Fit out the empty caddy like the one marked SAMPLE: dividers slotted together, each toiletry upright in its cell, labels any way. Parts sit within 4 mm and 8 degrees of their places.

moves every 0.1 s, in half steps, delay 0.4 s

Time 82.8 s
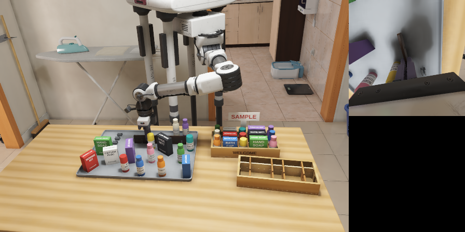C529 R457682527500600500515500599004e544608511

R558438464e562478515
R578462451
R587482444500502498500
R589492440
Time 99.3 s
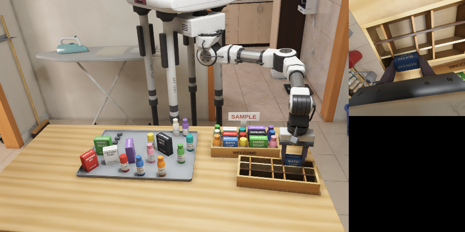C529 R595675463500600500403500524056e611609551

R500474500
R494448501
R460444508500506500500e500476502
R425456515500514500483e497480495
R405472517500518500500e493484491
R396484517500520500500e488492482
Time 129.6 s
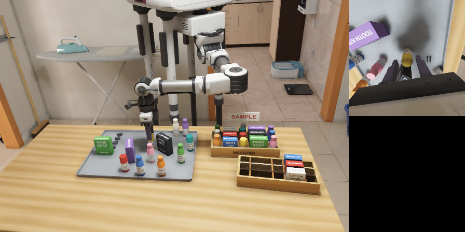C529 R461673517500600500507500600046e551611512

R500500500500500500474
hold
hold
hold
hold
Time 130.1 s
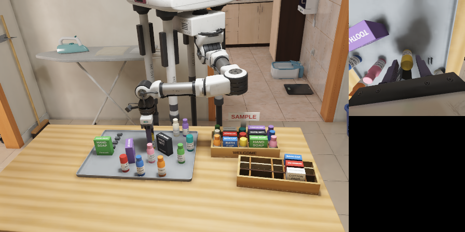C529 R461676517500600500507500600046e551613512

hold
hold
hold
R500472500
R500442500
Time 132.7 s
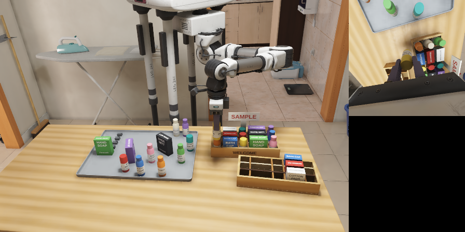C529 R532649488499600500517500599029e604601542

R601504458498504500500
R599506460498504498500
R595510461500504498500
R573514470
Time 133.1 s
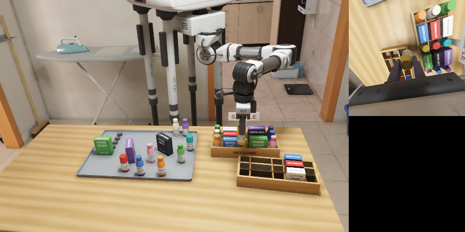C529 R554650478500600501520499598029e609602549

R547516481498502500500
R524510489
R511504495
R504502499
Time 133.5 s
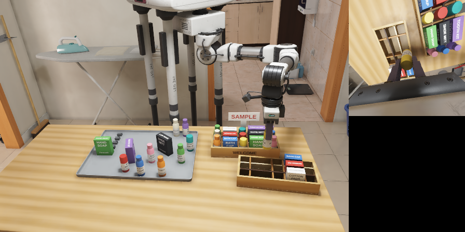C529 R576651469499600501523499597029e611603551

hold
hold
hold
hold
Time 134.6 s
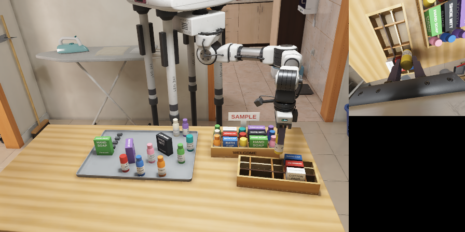C529 R583654466500600500524500597029e611604552

R500540500
R500538500
R500536500
R500530500
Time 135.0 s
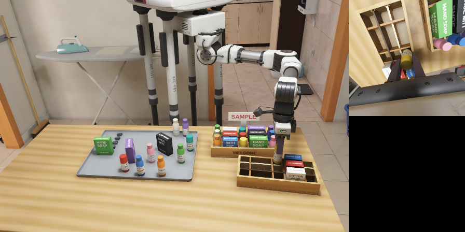C529 R582665466499600500524500597029e611610552

R500520500
R500510500
hold
hold
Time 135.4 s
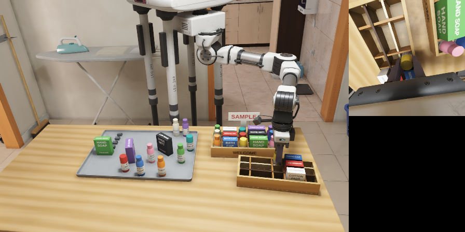C529 R583673466499600500524500597029e611614552

R500500500500500500510
R500500500500500500506
hold
hold
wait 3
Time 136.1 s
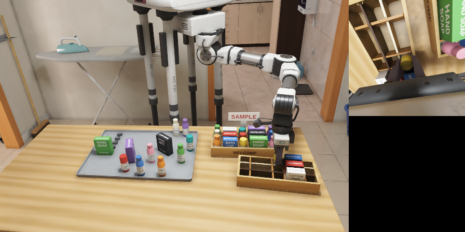C529 R582675466499600500524500597029e611615552

hold
R500472500
R492446501
R459442504500496500500
R420456507500494500508
R400472508500492500500
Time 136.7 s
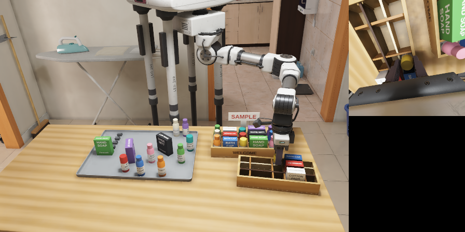C529 R582675466499600500524500597035e611615552

R394484509500490500500e476496468
R391492511500490500500e471502461
R389498510500492500500e468502459
R389500510500492500500e462500456
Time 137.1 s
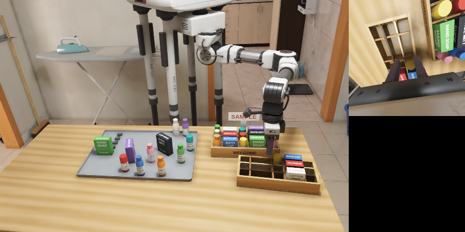C529 R571664467500600499521501598035e610610550

R389498510500490502500e458498454
R390498508500490502500e454498453
R392500509500492502500e448500452
R391500511500492500500e442502451
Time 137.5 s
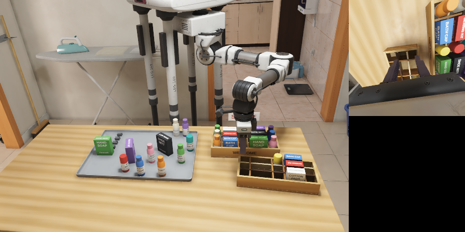C529 R547662470500600499514501599043e604609542

R391500511500490500500
R390498508500490502500
R390498508500492502500
R391500511500492500500
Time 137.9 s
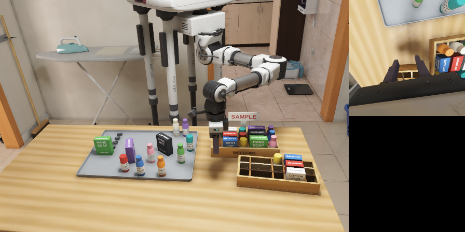C529 R523662472500600499507501600043e594609532

R391500511500490500500
R391498511500490502500
R392498509500492502500
R392500509500492500500
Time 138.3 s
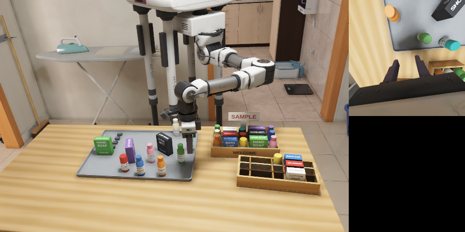C529 R499662474500600500500500600043e579608522

R389500510500492500500
R389500510500490502500
R391500511500490502500
R392504509498492502500
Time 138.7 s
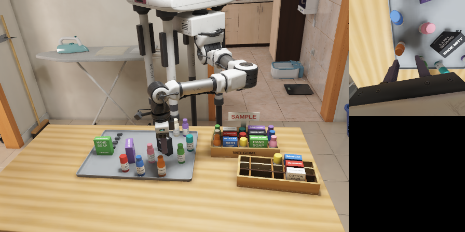C529 R475661477500600500493500600043e560608514

R396506509498492500500
R420510507500494500500
R449514505500496502500
R475512503
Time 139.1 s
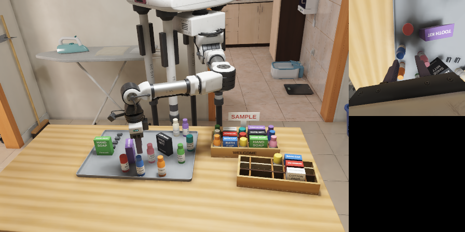C529 R451662479500600500486500599043e538607511

R488506500
hold
R498500500500498500500
R500500500
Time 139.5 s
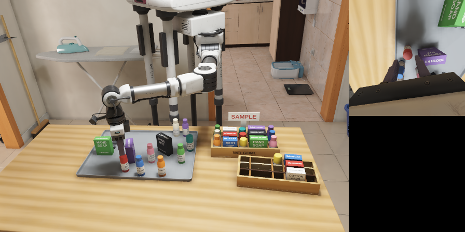C529 R436664481500600500481500598043e521608512

hold
hold
R500526500500502500500
R500550500
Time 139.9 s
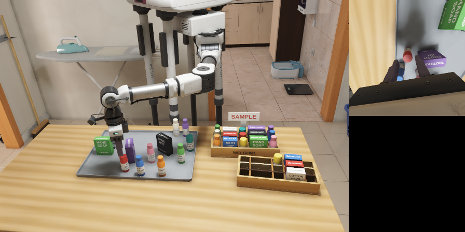C529 R435665481500600500481500598043e520608512

R500554500
R500540500
R500522502
hold
hold
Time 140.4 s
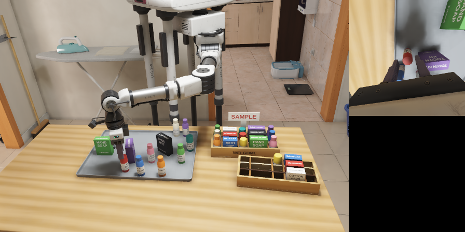C529 R435670481500600500481500598043e519611512

R502500498500500500477
hold
R500500500
hold
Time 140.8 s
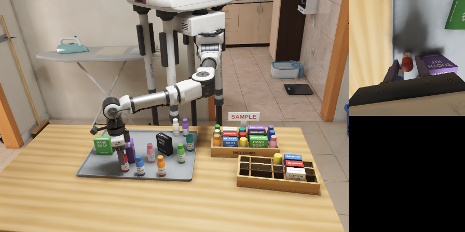C529 R435676481500600500481500598043e519613512

hold
hold
hold
hold
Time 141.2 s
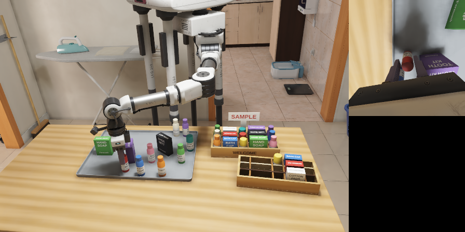C529 R435676481500600500481500598030e520613512

R500472500e504496501
R500442500e502476498
R502416500e502460498
R510404499
R541418494500498500500
R576446489500496500500
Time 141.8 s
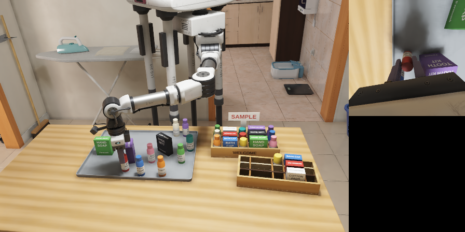C529 R435673481500600500481500598029e520613512

R600468482500494500500
R606482483
R606492483502496498500
R606496483502494498500
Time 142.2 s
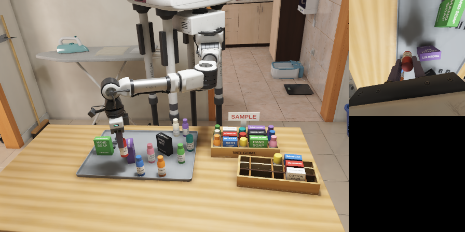C529 R439655481500600500481500598029e523604511

R606500483500494500500
R608502483500496500500
R608502483502496500500
R606500481502494498500
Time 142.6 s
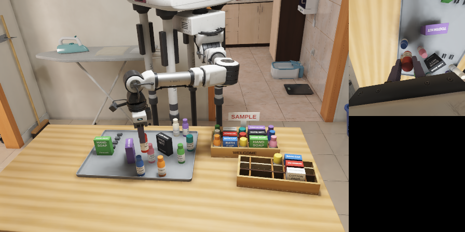C529 R461650476500600500478500597029e544602511

R606500481500494498500
R608500483e572512533
R608500483500496500500e570512536
R606500483500494500500
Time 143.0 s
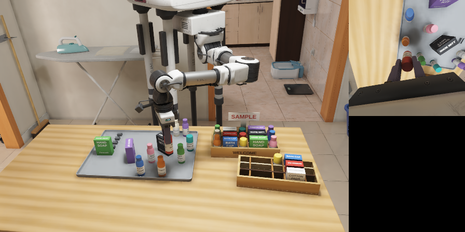C529 R484650473499600500474500597029e564603515

R606498483500494498500
R606498483500496498500
R608500483500496500500
R608502481500494500500
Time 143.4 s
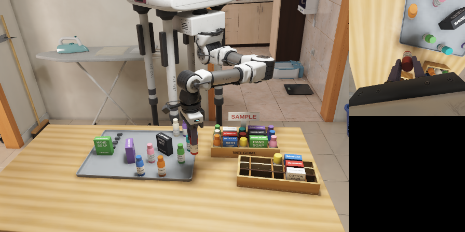C529 R508650468499600500470500595029e580604522

R606500481500494500500
R606500483500496498500
R608502483500496498500
R608502483500494500500
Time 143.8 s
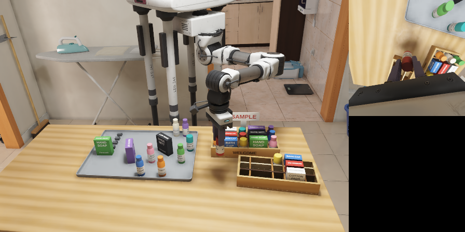C529 R531650465500600500467500594029e592604530

R606504483500494500500
R599508484
R576512489500496498500
R550514493
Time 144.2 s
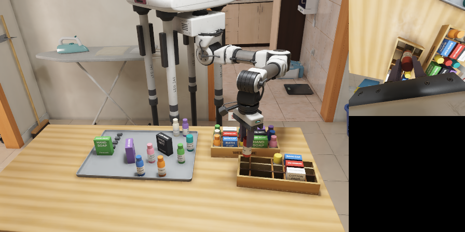C529 R554650460500600500463500593029e599604537

R527510496
R512506498
R506502499
hold
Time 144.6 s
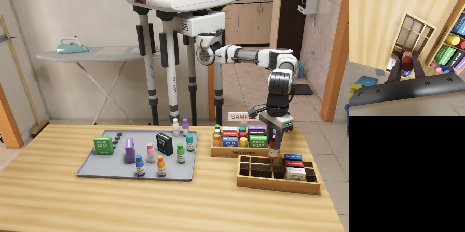C529 R575652457499600501460499592029e603605542

R500500500
hold
hold
hold
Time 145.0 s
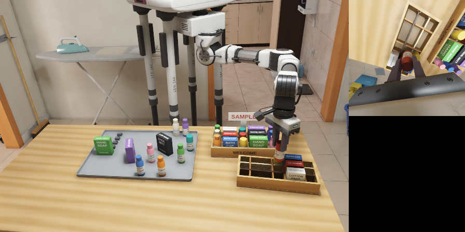C529 R579654456500600501459499591029e604605542

hold
R500522500498500502500
R500542500
R502552500
R500550500e500532500
R500546500
R500540500
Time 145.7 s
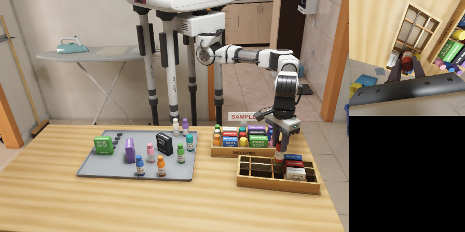C529 R579656456500600500459500591029e604606542

R500536500
R500534500
R500530500
R500522500
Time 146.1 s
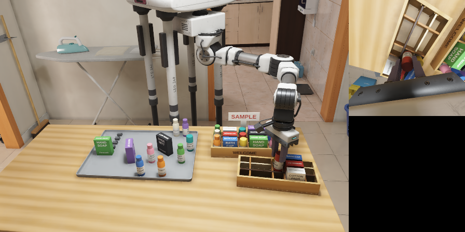C529 R579666456499600500459500591029e605613543

hold
R500502500
hold
hold
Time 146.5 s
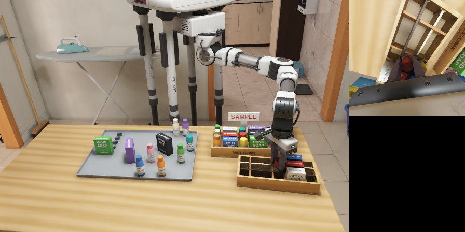C529 R579674456499600500459500591029e605616543

R500502500500500500510
R500502500500500500506
hold
hold
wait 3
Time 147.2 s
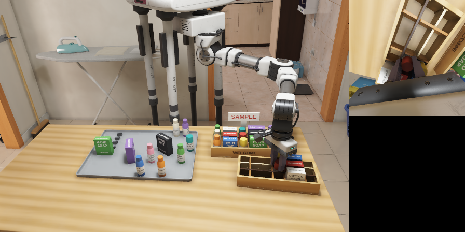C529 R579675456499600499459500591029e605617543

hold
R500474500
R493450503
R469444520
R442454540500498500511
R426468550
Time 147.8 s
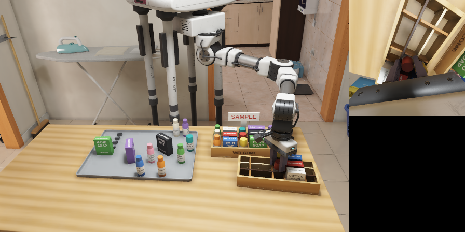C529 R579675456499600500459500591035e605617543

R417484555e507502509
R413494558
R413498558502498500500
R415500558
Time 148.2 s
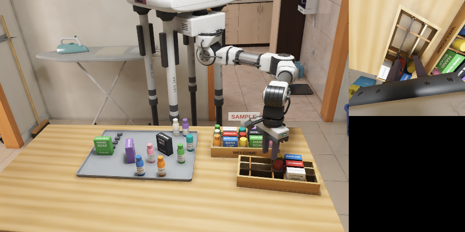C529 R571664462500600499459501591035e606612545

R413500558
R413502558
R413502558502498502500
R413500556e481510477
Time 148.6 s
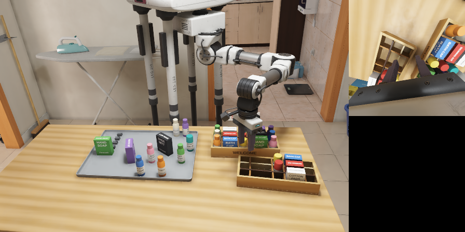C529 R552662475500600499458501591046e607612546

R415500556e476510472
R415502558
R413504558
R413508556500498500500
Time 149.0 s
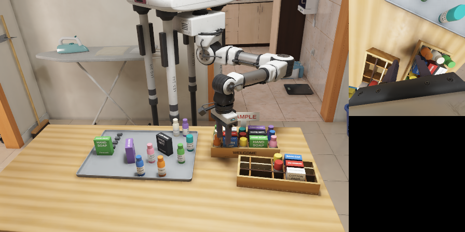C529 R533662488500600499457500590046e605612543

R420512553
R442514540
R464516525
R480512513
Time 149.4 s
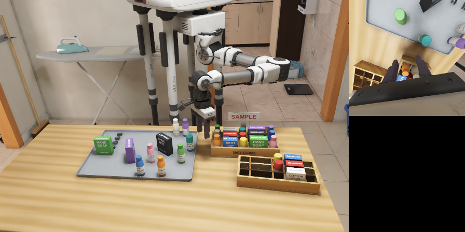C529 R515663500500600499457500590046e599613536

R491508507
R495504503
hold
hold
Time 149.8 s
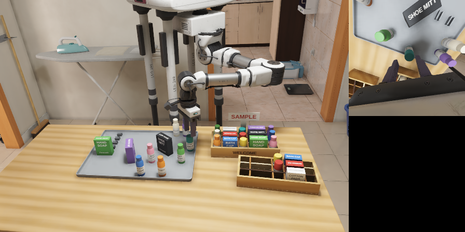C529 R503666508500600499456501590046e591614530

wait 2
R498522500
R498542500e500528502
R498542500
R500532500
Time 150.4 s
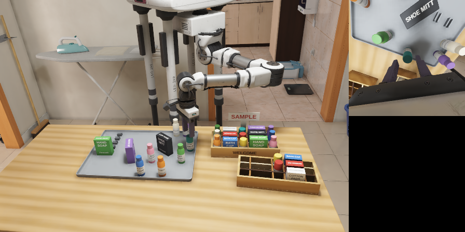C529 R502667509500600500456501590046e590614529

R500518500
R500506500
hold
R500500500500500500474
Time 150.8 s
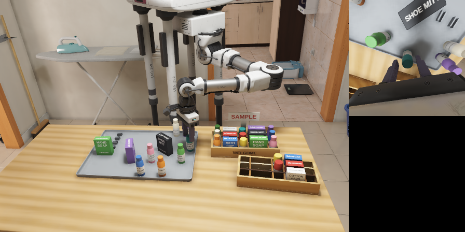C529 R502673509500600500456500590046e590618529

hold
hold
hold
hold
hold
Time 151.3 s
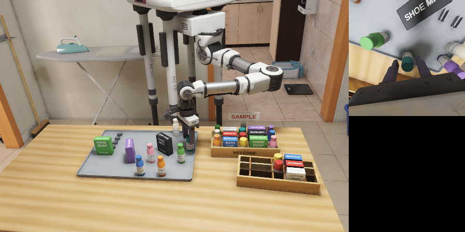C529 R502676509500600500456500590046e590619530

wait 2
R500474500
R500444498
R507420495
R518412486
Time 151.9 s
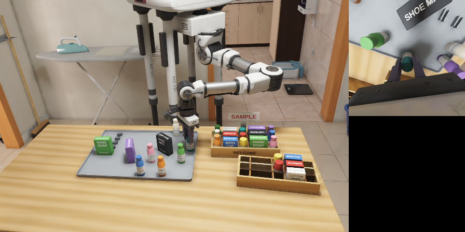C529 R502676509500600500456500590029e590619530

R539422467
R559438452502500500500e531456527
R573460442e534452533
R578476436
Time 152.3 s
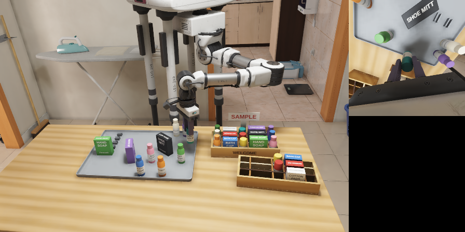C529 R503662508500600499456501590029e590614529

R580488435500502500500
R582494433
R582500433
R580502435
